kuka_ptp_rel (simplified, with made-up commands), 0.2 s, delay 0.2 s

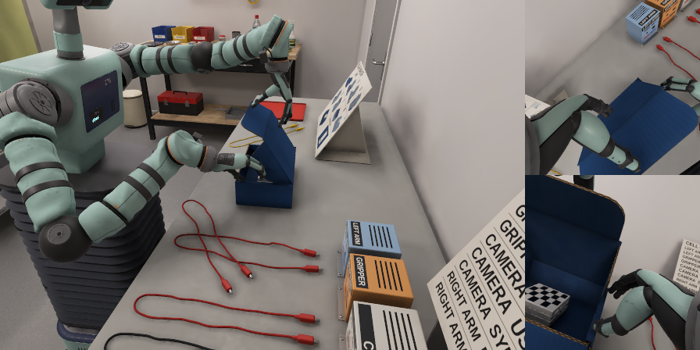R joints 37 44 -29 122 35 -75 96, 554 -133 102, 41 43 -81, 91 -17 37, 48, tips 13 9 104, 18 70 105, 3 70 105. L joints 104 13 -39 34 115 -135 91, 585 -9 228, -56 -7 -83, -83 0 56, 79, tips 13 6 104, 17 -85 105, 4 -85 105. Torso joints 224. Base. Camera 655 -860 532, -8 86 -50, 99 10 1

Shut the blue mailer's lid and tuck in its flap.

R: PTP_REL {A1 -0.49, A2 -0.23, A3 -0.04, A4 0.93, A5 -0.30, A6 -0.80, A7 0.44}
R: GRIP(48.1)
L: PTP_REL {A1 -2.55, A2 2.50, A3 -0.55, A4 8.24, A5 1.81, A6 -1.37, A7 5.04}
